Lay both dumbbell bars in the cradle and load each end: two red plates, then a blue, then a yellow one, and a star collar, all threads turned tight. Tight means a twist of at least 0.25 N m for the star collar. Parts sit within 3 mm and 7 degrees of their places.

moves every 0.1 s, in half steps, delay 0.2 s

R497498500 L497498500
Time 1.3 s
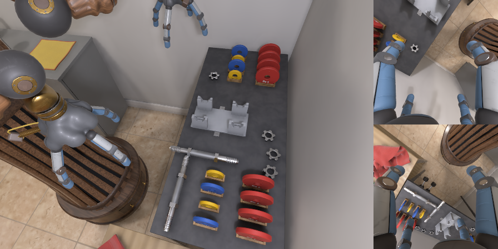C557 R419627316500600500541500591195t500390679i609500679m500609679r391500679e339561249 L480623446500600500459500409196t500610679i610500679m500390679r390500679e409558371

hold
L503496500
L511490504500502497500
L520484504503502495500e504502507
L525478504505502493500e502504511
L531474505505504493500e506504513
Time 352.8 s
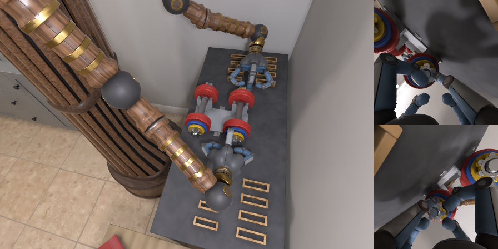C557 R522689347523547585513412546014t500500679i534500632m500534632r466500632e440607351 L553687410477547415513588545014t500499678i534500632m500466632r466500632e477605466

R496472501t500504498 L490472501
R506472500 L481476503
R514474498t500502499 L473478505
R520478496t500501500 L468486506
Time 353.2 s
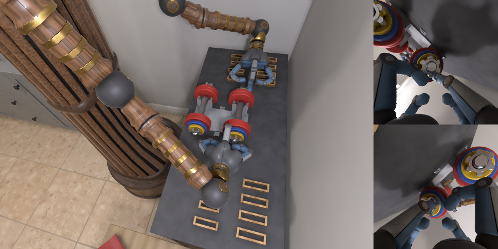C557 R520683348523547585512412546011t500504677i534500632m500534632r466500632e434609354 L552682410477547415513588546013t500498677i534500632m500466632r466500632e473606466

R524482495t500499501 L464492508t500499500
R529488493t500498501 L464500508
R533496492t500499500 L467510508t500503502
R530506492 L471516507t500506504
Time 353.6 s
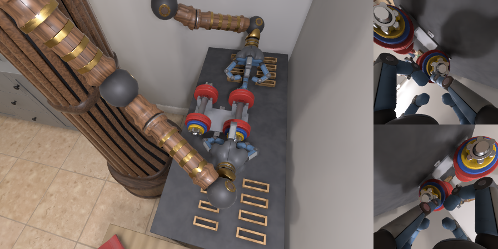C557 R525679347523547585512412545009t500506676i534500632m500534632r466500632e438608354 L546679412477547415513588546009t500494675i534500632m500466632r466500632e465610466

R527512495t500494503 L476518505
R520518496t500492504 L484516503
R513518497t500491505
R507512499t500490506 L494506500t500511506
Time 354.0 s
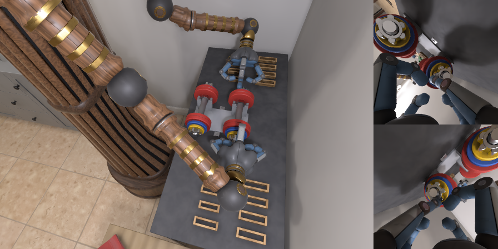C557 R532681345523546586512411545007t500507674i534500632m500534632r466500632e446604350 L541681413477547415513588545005t500490673i534500632m500466632r466500632e460611468

Rt500487508 Lt500513507
Rt500485509 Lt500514508
Rt500483510 Lt500516509
R495508504t500481511 Lt500517510
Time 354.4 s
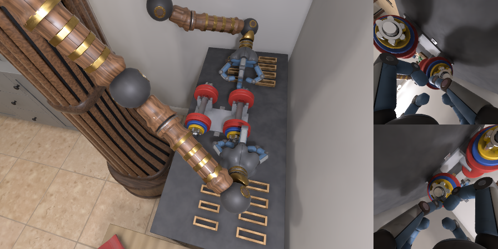C557 R534682345523546585512411545004t500511671i534500632m500534632r466500632e449602348 L541681413477547415513588545005t500490673i534500632m500466632r466500632e460611468

R495514504t500480512 L493514501t500518510
R494520505t500478513 L490520501t500519510
R495524504t500475514 L490524501t500521511
R497524505t500474515 L490526501t500524512
R497520505t500469517 L490522501t500527514
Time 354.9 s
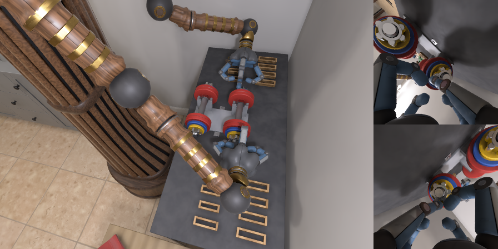C557 R534683344524546585512411545001t500513670i534500632m500534632r466500632e449602347 L541682413477546414513589545004t500489673i534500632m500466632r466500632e460611468

Rt500465518 L490518501t500531516
R495516504t500462519 Lt500534517
Rt500460520 Lt500536518
Rt500459519 Lt500538518
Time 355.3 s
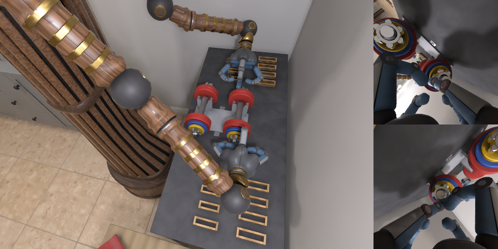C557 R534684344524546586512411544000t500517668i534500632m500534632r466500632e450601346 L541683413477546414513589544000t500485670i534500632m500466632r466500632e461611468

Rt500455520
Rt500453520
Rt500452520 Lt500543520
R491514505t500452520 L492514497t500545521
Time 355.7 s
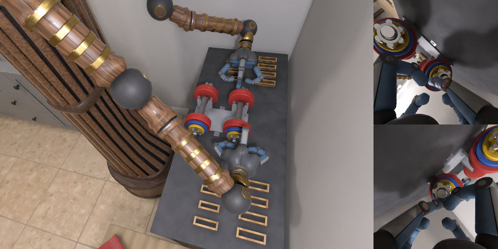C557 R535684344524546586512411544004t500510671i534500632m500534632r466500632e451601346 L540683413477546414513589544002t500487669i534500632m500466632r466500632e460611468

R491508505 L493508495t500546521
R495498504 L495498497t500546520
R500492503t500457516 L495492497t500545518
R503490492t500461514 L492488499t500540516
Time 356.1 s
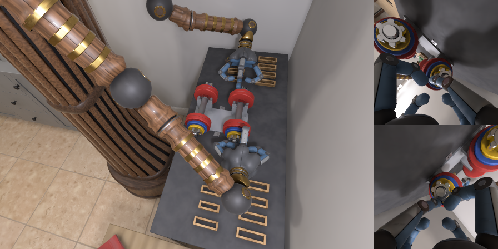C557 R535682344524546586512411544009t500505675i534500632m500534632r466500632e451601346 L540682414477546414513589544006t500491673i534500632m500466632r466500632e460611468

R503490476497500500500t500463512 L490488506t500539514
R483486462495500497500t500475507e496502498 L488492526t500536511
R466474452489502488500t500518495e471514512 L490492546503498497500t500530508
R449470463485506483500t500530491e437532529 L489488555505494490500t500522506
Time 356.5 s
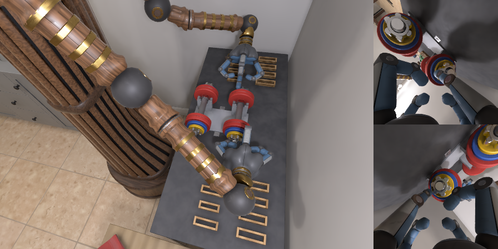C557 R536679342523547585512412545047t500467690i534500632m500534632r466500632e451601346 L540677414477547415513589545024t500509683i534500632m500466632r466500632e457612468

R438466475483508480500t500529491e408540535 L487478552505494485500t500488497
R432464477480508480500 L485472550505492482500t500469491
R439468479481508482500t500510496 L486474544505492482500t500470490
R449474484485508486500 L486476536507490483500
